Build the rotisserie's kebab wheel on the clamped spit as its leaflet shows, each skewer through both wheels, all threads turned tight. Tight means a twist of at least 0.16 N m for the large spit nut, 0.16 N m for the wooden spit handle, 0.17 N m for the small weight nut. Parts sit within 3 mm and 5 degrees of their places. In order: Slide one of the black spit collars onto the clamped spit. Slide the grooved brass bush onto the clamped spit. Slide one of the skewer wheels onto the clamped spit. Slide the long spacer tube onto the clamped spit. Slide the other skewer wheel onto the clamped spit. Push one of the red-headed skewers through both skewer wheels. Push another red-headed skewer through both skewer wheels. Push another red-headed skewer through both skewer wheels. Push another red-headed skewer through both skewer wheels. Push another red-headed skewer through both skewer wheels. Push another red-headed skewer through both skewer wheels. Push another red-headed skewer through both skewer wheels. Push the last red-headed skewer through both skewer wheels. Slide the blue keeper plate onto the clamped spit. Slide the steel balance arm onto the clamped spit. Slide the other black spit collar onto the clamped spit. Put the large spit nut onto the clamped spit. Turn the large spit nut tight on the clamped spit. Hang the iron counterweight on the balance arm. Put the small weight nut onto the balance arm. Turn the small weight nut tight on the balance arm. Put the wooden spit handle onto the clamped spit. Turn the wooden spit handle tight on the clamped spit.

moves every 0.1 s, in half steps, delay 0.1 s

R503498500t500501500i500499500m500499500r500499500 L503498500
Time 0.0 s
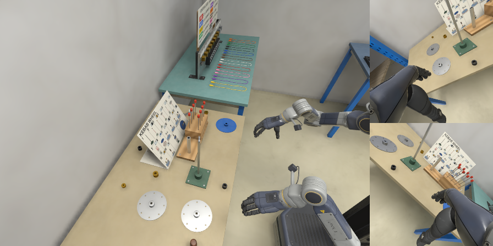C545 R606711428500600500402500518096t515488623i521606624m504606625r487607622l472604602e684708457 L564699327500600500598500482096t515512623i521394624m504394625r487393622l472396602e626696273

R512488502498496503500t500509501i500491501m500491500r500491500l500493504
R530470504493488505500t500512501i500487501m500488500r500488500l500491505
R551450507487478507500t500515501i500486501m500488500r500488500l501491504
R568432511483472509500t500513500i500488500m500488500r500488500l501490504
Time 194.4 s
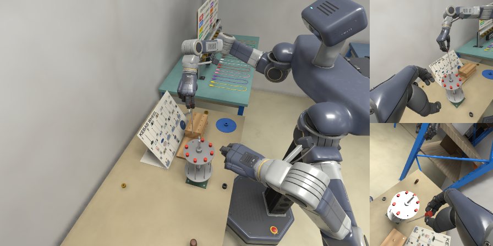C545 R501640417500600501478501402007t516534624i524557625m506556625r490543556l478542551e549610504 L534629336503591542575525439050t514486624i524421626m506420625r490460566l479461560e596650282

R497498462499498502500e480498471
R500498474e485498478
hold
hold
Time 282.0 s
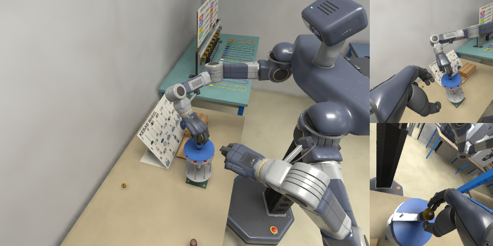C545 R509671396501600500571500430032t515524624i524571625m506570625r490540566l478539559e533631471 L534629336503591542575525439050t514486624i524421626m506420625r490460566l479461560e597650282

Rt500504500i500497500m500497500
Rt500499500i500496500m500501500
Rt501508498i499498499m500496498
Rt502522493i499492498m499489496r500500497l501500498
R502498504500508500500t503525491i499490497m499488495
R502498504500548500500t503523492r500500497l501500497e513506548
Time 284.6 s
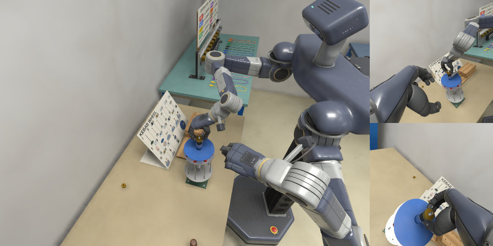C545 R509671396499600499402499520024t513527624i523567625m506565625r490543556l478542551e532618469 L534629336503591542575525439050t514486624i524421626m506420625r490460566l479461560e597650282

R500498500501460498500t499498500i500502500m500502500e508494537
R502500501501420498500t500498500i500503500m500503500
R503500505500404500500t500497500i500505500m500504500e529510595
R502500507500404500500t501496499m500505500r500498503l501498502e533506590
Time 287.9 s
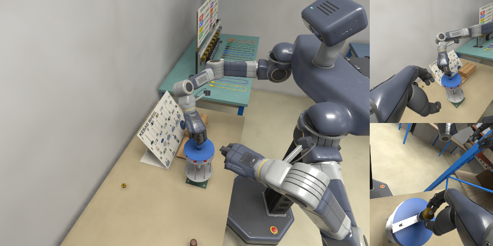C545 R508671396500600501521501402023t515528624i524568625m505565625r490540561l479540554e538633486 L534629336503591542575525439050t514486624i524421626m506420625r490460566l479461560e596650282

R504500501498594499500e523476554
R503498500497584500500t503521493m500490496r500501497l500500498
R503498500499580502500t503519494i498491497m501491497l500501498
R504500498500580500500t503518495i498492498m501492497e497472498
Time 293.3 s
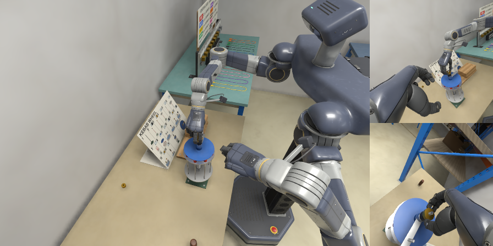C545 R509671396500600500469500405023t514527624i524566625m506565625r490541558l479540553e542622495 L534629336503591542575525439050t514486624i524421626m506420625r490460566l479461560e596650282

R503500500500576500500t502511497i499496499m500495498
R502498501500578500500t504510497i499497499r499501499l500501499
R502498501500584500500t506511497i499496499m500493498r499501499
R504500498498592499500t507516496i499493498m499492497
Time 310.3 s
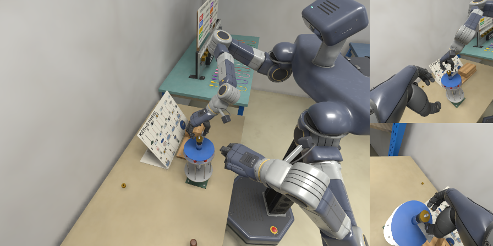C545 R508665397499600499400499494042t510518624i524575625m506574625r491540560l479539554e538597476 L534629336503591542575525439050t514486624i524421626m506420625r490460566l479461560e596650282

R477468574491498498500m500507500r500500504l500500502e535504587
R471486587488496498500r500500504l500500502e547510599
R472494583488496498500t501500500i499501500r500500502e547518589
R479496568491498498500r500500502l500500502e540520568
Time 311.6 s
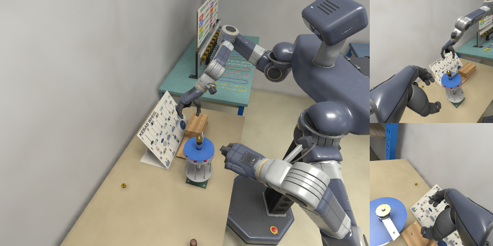C545 R499659423500599488400499491060t515509624i523584625m506584625r490540566l478539560e553603506 L534629336503591542575525439050t514486624i524421626m506420625r490460566l479461560e596650282

Re492536501
hold
hold
hold
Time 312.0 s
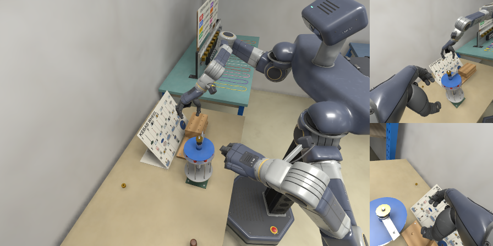C545 R499659423500599488400499491060t515509624i523584625m506584625r490540566l478539560e552610507 L534629336503591542575525439050t514486624i524421626m506420625r490460566l479461560e596650282

B503498500
B511491500
B523482499
B533474499
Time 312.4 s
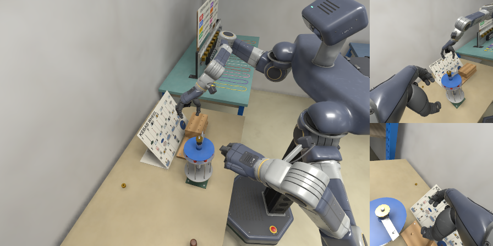C545 R498659423500599488400499491060t515509624i523584625m506584625r490540566l478539560e550610508 L533629336503591542575526439050t514486624i524421626m506420625r490460566l479461560e594650284

B541468499
B545465499
B544465498
B539468498
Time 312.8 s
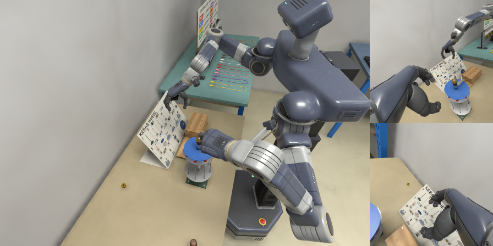C545 R481659440500599488400499491060t515509624i523584625m506584625r490540566l478539560e534610523 L516629353503591541575525439050t514486624i524421626m506420625r490460566l479461560e578650298

B532475499
B522483500
B510492500
hold
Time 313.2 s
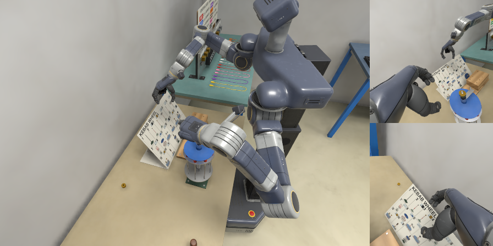C545 R467660454500599488400499492060t515509624i523584625m506584625r490540566l478539560e521609537 L501629367503591541575525439050t514486624i524421626m506420625r490460566l479461560e564650312

hold
R504500495 L504502495 B500500500
R498512503e498512499 L498510503e494508501
R494526508e500526500 L494522508e496522499
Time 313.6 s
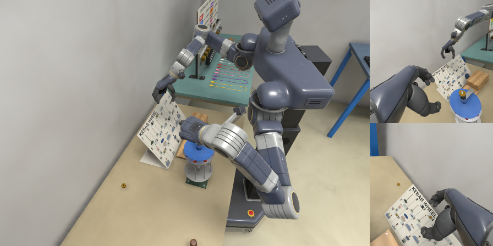C545 R469659452500599488400499491060t515509624i523584625m506584625r490540566l478539560e521610536 L503629365503591542575526439050t514486624i524421626m506420625r490460566l479461560e564650312

R498536506e500538500 L497534508e497534498
R504542501e500546500 L503544502e500544500
R506550499e498550499 L507552498e502552504
R504550501e498548499 L507550498e502550504
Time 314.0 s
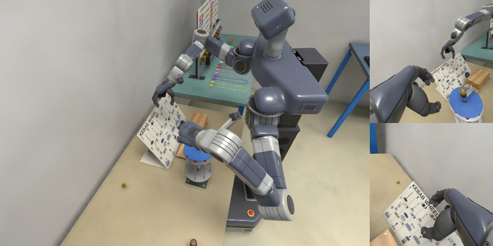C545 R467667453500599488400499492060t515509624i523584625m506584625r490540566l478539560e520617536 L501637366503591542575525439050t514486624i524421626m506420625r490460566l479461560e564658312

R502544501e498544499 L502542501e499544502
R502540501e498540499 L500538503e497538500
R502536501e498538499 L502536504e497536500
R502532501e500536500 L503534502e498534499
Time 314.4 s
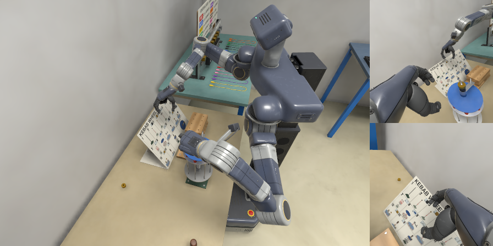C545 R467677453500599488400499492060t515509624i523584625m506584625r490540566l478539560e520627537 L502647366503591542575525439050t514486624i524421626m506420625r490460566l479461560e564668312

R503536502e500538500 L504536501e498538499
R503538502e500540500 L503538500e498538499
R502538501e498542499 L502538501e497538500
R502536501e498540499 L502536501e497536500
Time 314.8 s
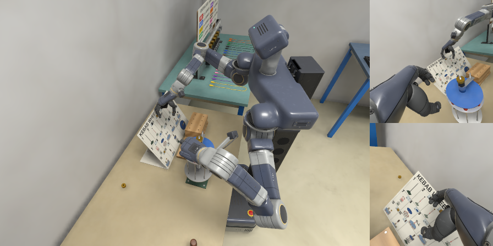C545 R468686453500599488400499492060t515509624i523584625m506584625r490540566l478539560e520635537 L502656366503591542575525439050t514486624i524421626m506420625r490460566l479461560e564676312

R502538501e500538500 L503536502e497536500
R504534501e500536500 L503534502e497534498
R504526501e501532498 L503524502e494528495
R502512501e500520500 L503512500e494514495
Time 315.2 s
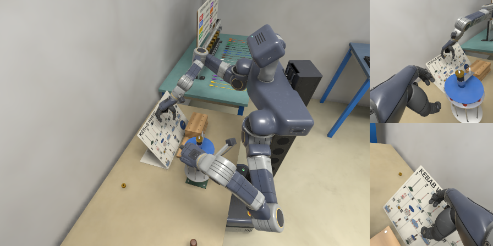C545 R468694453500599488400499492060t515509624i523584625m506584625r490540566l478539560e520644536 L502664366503591542575525439050t514486624i524421626m506420625r490460566l479461560e564685312

hold
hold
L503500502
hold
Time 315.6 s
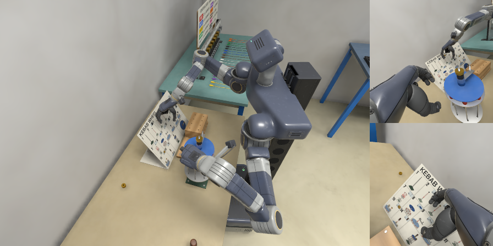C545 R467696453500599488400499492060t515509624i523584625m506584625r490540566l478539560e521646536 L502666366503591542575525439050t514486624i524421626m506420625r490460566l479461560e564686311

hold
R503496515
R504488539497500500500
R505478568493500499500
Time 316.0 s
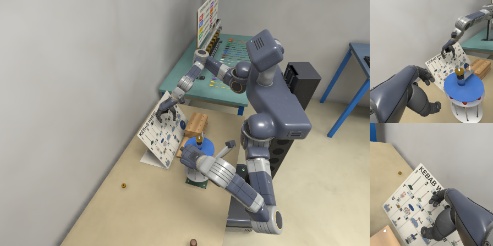C545 R468695455500599488400499492060t515509624i523584625m506584625r490540566l478539560e521646537 L502666366503591542575525439050t514486624i524421626m506420625r490460566l479461560e564687312

R506468592493500499500e574506561
R504464608493502499500e585506560
R505462616491502498500e592520558
R505460619491500498500e589528548
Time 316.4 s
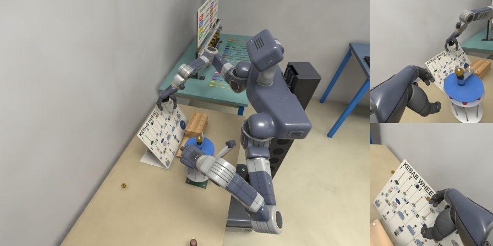C545 R468688475501598482400499493060t515509624i523584625m506584625r490540566l478539560e537648550 L502666366503591542575525439050t514486624i524421626m506420625r490460566l479461560e564687312

R505460619491500498500e581526536
R501470621490500500500e571532526
R495484624490500500500e556536516
R488510618488502498500e542544511
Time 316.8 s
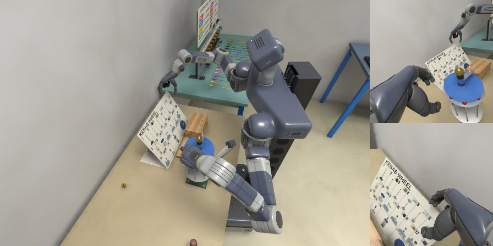C545 R468681502501597475400499493060t515509624i523584625m506584625r490540566l478539560e555654558 L502666366503591542575525439050t514486624i524421626m506420625r490460566l479461560e564687312

R478540608488502498500e525550504
R470570592488500498500e507558498
R463592573491500498500e493562492
R459604554493502499500e483564486
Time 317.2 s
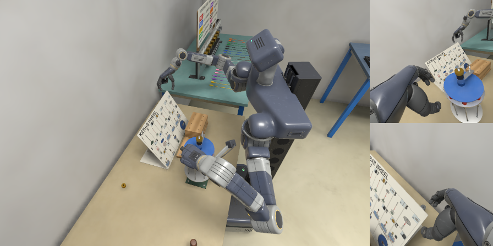C545 R463692524502594465400500493060t515509624i523584625m506584625r490540566l478539560e561666559 L502666366503591542575525439050t514486624i524421626m506420625r490460566l479461560e564687312

R459608544493502499500e477562481
R460608540492500501500e472558478
R462608538492500501500e464554474
R460608534493502499500e457546471
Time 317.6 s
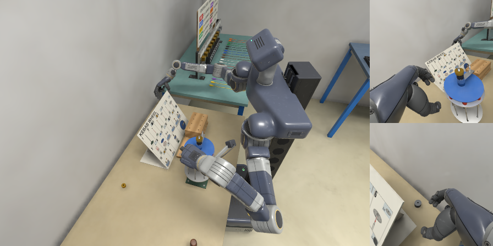C545 R454716534503591459400500494060t515509624i523584625m506584625r490540566l478539560e556679556 L502666366503591542575525439050t514486624i524421626m506420625r490460566l479461560e564687312

R456604526493502499500e448538466
R456588501
R458566469
R464542458
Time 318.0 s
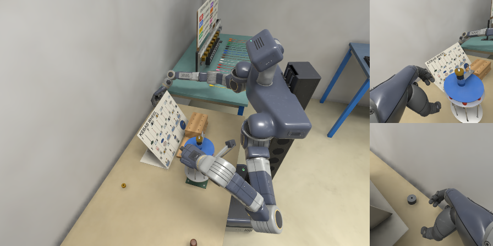C545 R444737536503589454400501494060t515509624i523584625m506584625r490540566l478539560e545688548 L502666366503591542575525439050t514486624i524421626m506420625r490460566l479461560e564687312

R475526464500502500500
R486512479
R496504492
hold
